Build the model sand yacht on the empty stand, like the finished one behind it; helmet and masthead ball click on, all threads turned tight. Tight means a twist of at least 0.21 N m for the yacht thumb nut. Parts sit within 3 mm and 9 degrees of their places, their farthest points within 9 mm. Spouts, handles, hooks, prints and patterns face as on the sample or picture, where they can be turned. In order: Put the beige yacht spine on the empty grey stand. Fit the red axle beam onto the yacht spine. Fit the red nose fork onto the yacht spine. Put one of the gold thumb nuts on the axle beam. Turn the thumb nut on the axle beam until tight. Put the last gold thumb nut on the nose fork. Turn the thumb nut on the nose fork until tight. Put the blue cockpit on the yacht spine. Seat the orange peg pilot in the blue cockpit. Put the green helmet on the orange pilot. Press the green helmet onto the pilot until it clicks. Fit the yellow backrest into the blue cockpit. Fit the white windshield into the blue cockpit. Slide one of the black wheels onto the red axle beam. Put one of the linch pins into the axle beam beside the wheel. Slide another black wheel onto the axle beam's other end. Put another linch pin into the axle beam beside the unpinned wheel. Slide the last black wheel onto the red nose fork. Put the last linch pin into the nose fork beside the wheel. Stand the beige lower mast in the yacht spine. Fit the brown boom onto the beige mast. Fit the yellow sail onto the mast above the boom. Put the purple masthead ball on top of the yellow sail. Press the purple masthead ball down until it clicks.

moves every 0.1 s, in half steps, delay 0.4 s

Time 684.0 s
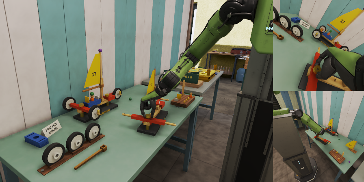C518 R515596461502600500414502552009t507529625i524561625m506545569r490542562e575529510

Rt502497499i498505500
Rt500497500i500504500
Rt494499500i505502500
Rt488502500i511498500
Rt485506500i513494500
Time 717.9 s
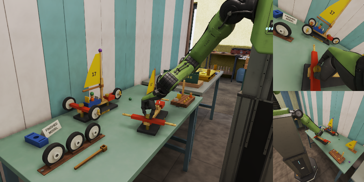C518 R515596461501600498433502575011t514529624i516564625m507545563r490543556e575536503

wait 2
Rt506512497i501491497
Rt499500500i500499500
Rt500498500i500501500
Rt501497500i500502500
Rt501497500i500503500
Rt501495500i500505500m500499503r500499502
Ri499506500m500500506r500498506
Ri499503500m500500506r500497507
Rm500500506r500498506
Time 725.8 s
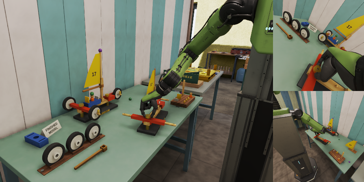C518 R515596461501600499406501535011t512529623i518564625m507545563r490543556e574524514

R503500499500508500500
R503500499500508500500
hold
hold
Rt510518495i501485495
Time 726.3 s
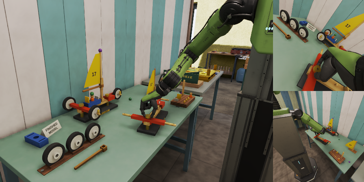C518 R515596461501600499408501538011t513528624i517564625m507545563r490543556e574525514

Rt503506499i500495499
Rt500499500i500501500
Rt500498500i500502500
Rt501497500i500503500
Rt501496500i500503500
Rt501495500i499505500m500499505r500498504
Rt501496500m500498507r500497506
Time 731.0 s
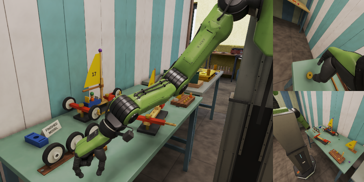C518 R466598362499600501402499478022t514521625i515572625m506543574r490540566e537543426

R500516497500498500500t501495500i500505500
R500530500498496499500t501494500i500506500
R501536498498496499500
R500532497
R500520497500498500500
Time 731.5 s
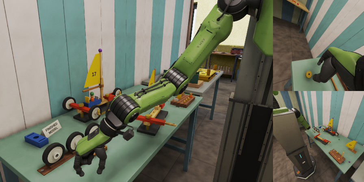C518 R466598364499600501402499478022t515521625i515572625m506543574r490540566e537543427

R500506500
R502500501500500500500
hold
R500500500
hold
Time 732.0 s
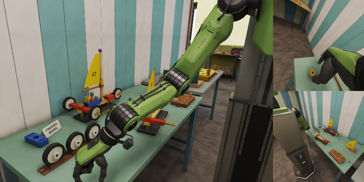C518 R466606363500600500403500475030t515516625i515578625m506543574r490540566e538543424

R498506499500498500500
R498518499500496500500
R498532499500494500500
R500542500500492500500
R500542500500494500500
R500532500500496500500
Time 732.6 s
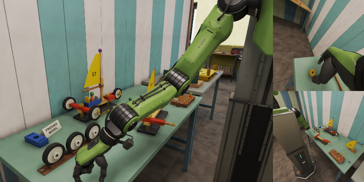C518 R466606363500600500403500475030t515516625i515578625m506543574r490540566e538543424

R500518500500496500500
R500506500
hold
R500500500
hold
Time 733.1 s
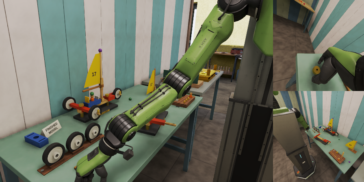C518 R465615363500600500404500470030t515515625i515578625m506543574r490540566e538543420

Rt500508500i500495500
hold
Ri500495500
Rt500504500i500495500
Rt500503499i500497499
Rt500510498i500491498m500500498r500500498
Rt499505500i499496500m500500501r500499500
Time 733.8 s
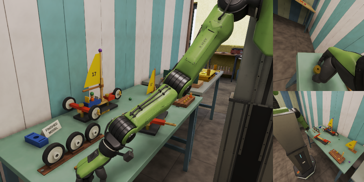C518 R465617363500600500405500469023t515521625i515575626m506543574r490540566e538543420

Rm500500501r500500501
Rt501503499i501497499m500500501r500500501
Rt502511497i502489497m500500497r500500497
Rt502517494i503483495
Rm500500497r500500497
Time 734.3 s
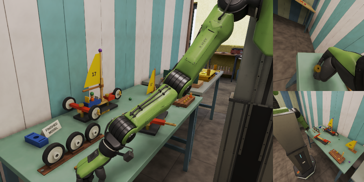C518 R465617363500600500405500469013t515528624i515568625m506543573r490540565e538543420

Rt502518494i502483495m500500497r500500497
Rt502517495m500500497r500500497
Rm500500497
Rm500500497r500501497
hold
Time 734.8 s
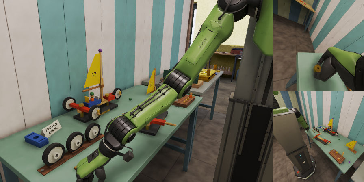C518 R465617363500600500405500469010t515530624i516567625m506543571r490540563e538543420

R501496498t503517495i502483495m500500497r500501497
R501488498500502500500
R500478503500504500500
R499470507500506500500m500501498r500501499
R501464521502510501500
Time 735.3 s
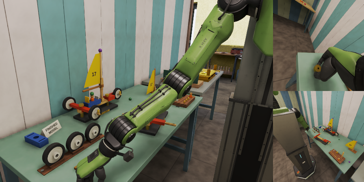C518 R465617363500600500405500469010t514530624i516566625m506543567r490541559e538543420

R503458538502514501500
R507454555502520501500
R513452570504524501500
R521452576504526501500
R529450579503528502500
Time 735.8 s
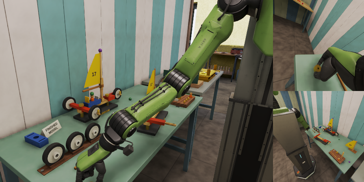C518 R465611365500600501404500474010t515530624i516566625m506544563r490542556e538544424

R534452573502526504500
R534458563502524504500
R530468549502518504500t504518495m500501500r500501499
R522478536502512501500
R515488522502508501500
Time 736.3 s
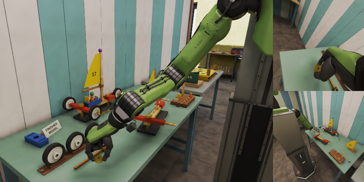C518 R470598383498600503400498495011t515530624i516566625m506544563r490542556e538541444

R507494508
hold
hold
hold
hold
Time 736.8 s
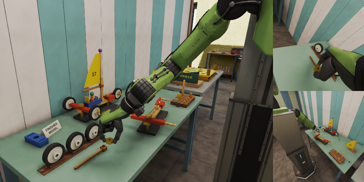C518 R476590395496600504401495510011t516530624i516566625m506545563r490543555e538537457

B500500499
B500500495
B501500486
B503500475
R500500503 B505500464
B505500455
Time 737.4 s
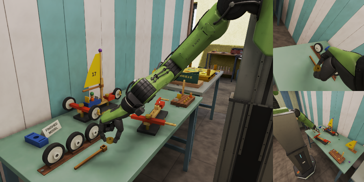C518 R477590395496600504401495510011t516530624i516566625m506545563r490543555e538537457

B506500447
R502500501 B507500440
B508500433
R499500502500502500500 B508499427
B508499422
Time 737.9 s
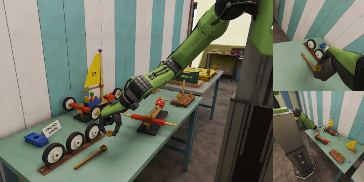C518 R474590410496600505402495520011t516530624i516566625m506545563r490543555e541537465

B508499420
R502498501 B509499418
B509499418
B509499420
B509499422
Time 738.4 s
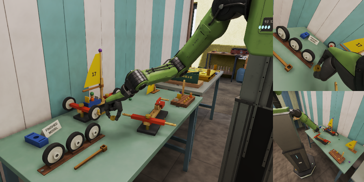C518 R474590445498600506411495545011t516530624i516566625m506545563r490543555e553537482

B509499425
B508499430
B506499436
B506499444
R500498498 B505499452
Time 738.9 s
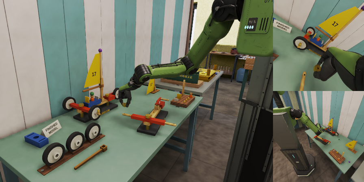C518 R486590486500600506428495569011t516530624i516566625m506545563r490543555e572537497

B504499461
B503499471
B502500481
R499498498 B501500490
R498498499500498500500
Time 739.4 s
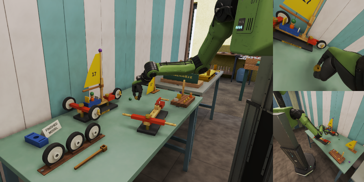C518 R502590513501600506445495584011t516530624i516566625m506545563r490543555e588537505

hold
R500500500
Rt502517495
hold
hold
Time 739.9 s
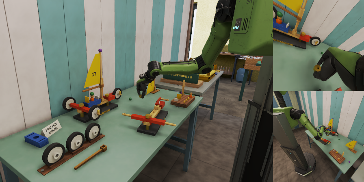C518 R507590520501600506450496587011t516530624i516566625m506545563r490543555e593537506

R515494496500504500500
R533490491500508500500
R551488488501512502500
R565486486501514502500
R578484481501516502500
R585488476498518501500
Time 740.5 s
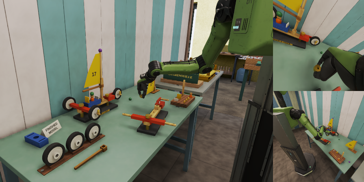C518 R509590519501600506452495587011t516530624i516566625m506545563r490543555e594536506

R577496477498516501500
R563506480496512499500
R539518485496508499500
R520524488493504498500
R507518494
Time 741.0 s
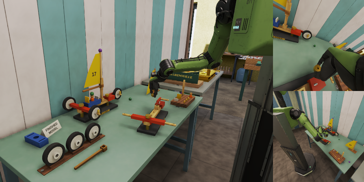C518 R528586515500600505464495593011t516530624i516566625m506545563r490543555e606530512

hold
hold
hold
R499502498
R499506498499502498500
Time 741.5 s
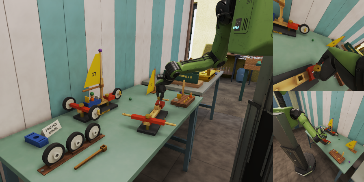C518 R536590512501600502469499595011t516530624i516566625m506545563r490543555e612528512

R499510498
R499510498498500499500
R500510500
R500510500
R500510500
R500510500498500501500
R500510500
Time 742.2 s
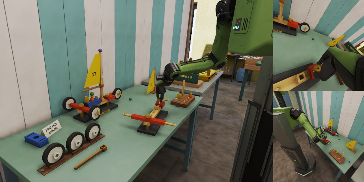C518 R536592512502600500469500595011t516530624i516566625m506545563r490543555e612530511

R500510500
R499508498498498501500
R499504498
hold
R499502498499500498500
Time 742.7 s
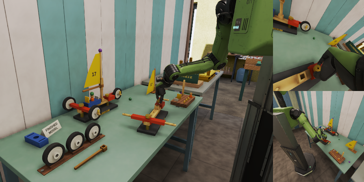C518 R536595512502600499469502595011t516530624i516566625m506545563r490543555e613531510

hold
hold
Rt501515496i502486496m500500501r500500501
Rt500500499i500500499m500500502
Rt500495500i501505500m500500503r500499502
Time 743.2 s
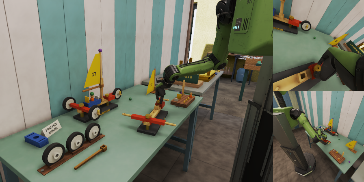C518 R535596512502600499469502595011t516530624i516567625m506545563r490543555e613531509

R500502500500500500500t496496500i505503500r500499502
Rt489499500i510500500m500500502r500499502
Rt485505500i514495500m500500502r500500502
Rt487507500i512493500r500500502
Rt496510500i505491500m500500502
Rt506513499i496487498
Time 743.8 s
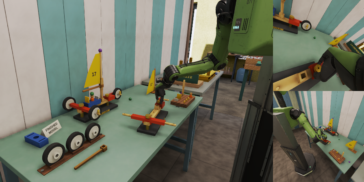C518 R535596512503600498469502595015t515528624i516570625m506545565r490543557e613531509

Rt513517497i492483495r500500501
Rt515512499i492487496
Rt515511498i493488495
Rt515512497i493488495
Rt514514496i493487494m500500501
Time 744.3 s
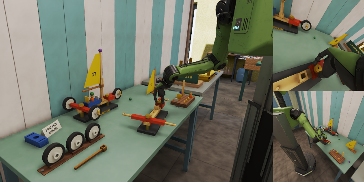C518 R535596512503600498469502595002t501536624i531561625m506545568r490542560e613531509

Rt514515495i493486494
Rt513517494i493485494
Rt512518493i494484494
Rt511519493r500500501
Rt509520492i498482494
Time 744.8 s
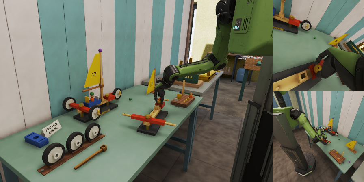C518 R535596512503600499468502595006t506533625i527562625m506545569r490542560e613531509

Rt502500499i498501500
Rt500497499i499503500
Rt499496500i500505500
Rt497497500i502504500
Rt490499500i507501500
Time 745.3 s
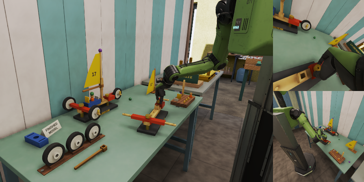C518 R536596512503600499469502595010t518531625i516566625m506545570r490542561e613531509

Rt484503500i513496500
Rt484507500i515493500
Rt490509500i509492500
Rt501512499i500489498
Rt511516498i493485496
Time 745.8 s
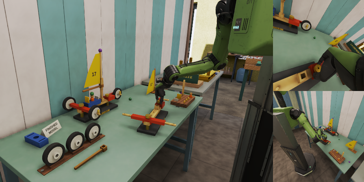C518 R535596512503600499469502595017t514526624i518571625m506545570r490542561e613531509

Rt514517496i492484494
Rt515510498i494488496
Rt515510498i494488496
Rt515511497i493488495
Rt514513496i492487494
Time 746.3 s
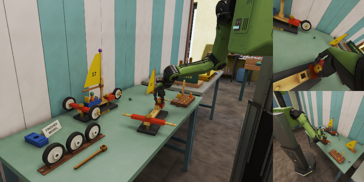C518 R535596512503600498469502595001t501537624i529560624m506545570r490542561e613531509

R499500498t515515495
Rt514516494i494485494
Rt513518493i496484494
Ri496483494
hold
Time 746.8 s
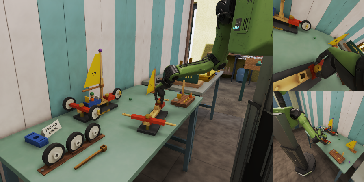C518 R535596512502600499468502595006t506533625i525563625m506545570r490542561e613531509

Rt503499499i498502500
Rt501496499i499505500
Rt500496500i500505500
Rt494497500i505503500
Rt487501500i512499500
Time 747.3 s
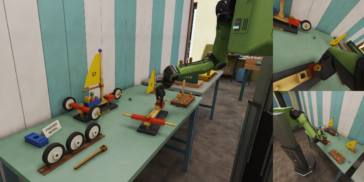C518 R536596512503600499468502595010t517531625i515566625m506545570r490542561e613531509

Rt483506500i515494500
Rt487508500i512492500
Rt497510500i504490499
Rt508514499i496486497
Rt513517497i492483495
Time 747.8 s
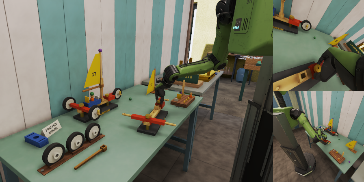C518 R535596512503600498469502595017t511527624i520571625m506545570r490542561e613531509

Rt515511498i493487495
Ri492488495
Rt514512497
Rt514513496i492487494
Rt514515495
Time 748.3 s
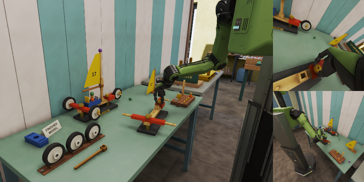C518 R536596512503600498469502595002t502536625i530560625m506545570r490542561e613531509

Rt515516494i494485494
Rt514517493i495484494
Rt513519493i495483494
hold
Rt503500499i497501500
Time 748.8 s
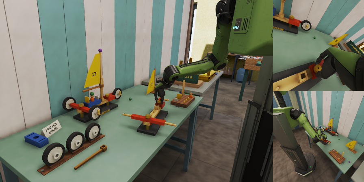C518 R535596512503600498468502595007t507533625i524565625m506545570r490542561e613531509

Rt500497499i499504500
Rt499496499i499504500
Rt496497500i503503500
Rt489500500i509500500
Rt484504500i515496500
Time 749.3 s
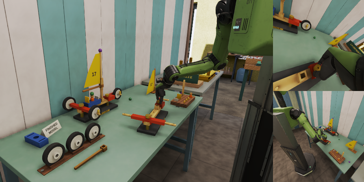C518 R536596512503600499469502595011t518530625i515567625m506545570r490542561e613531509

Rt484508500i514493500
Rt492509500i507491499
Rt504513499i498488498
Rt512516498i492484496
Rt513516497i492484495
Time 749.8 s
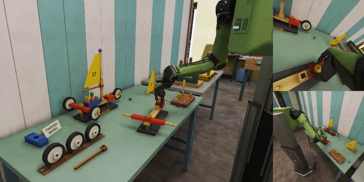C518 R536596512503600498469502595015t507527624i524570625m506545570r490542561e613531509

Rt515510499i494488496
Rt515511498i494488495
Rt515512496i493488494
Rt515513495i493487494
Rt514515494i493486494
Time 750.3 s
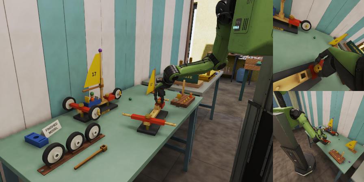C518 R535596512502600498469502595000t501537624i529560625m506545570r490542561e613531509

Rt514516494i494485494
Rt513518493i495484494
Ri497483494
hold
Rt502498499i498503500
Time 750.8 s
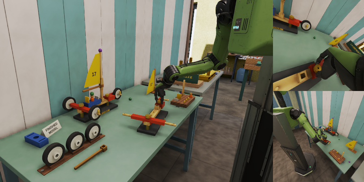C518 R536596512503600499468502595007t508532625i523564625m506545570r490542561e613531509

Rt501495499i498506500
Rt499495500i500505500
Rt492498500i506502500
Rt486502500i513497500
Rt483507500i515493500
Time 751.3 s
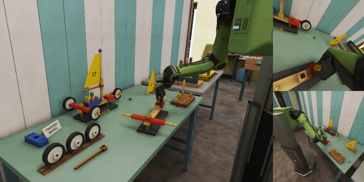C518 R536596512503600499469502595011t517530624i516567625m506545570r490542561e613531509

Rt489508500i511492500
Rt499511500i502490499
Rt509515498i494486496
Rt513517497i491483494
Rt515511498i493488495
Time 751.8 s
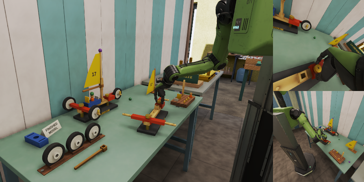C518 R535596512503600498469502595013t504529624i527568625m506545570r490542561e613531509

hold
Rt515511497i493488495
Rt515513496i493487495
Rt514514495i492486494
Rt514516494i493485494
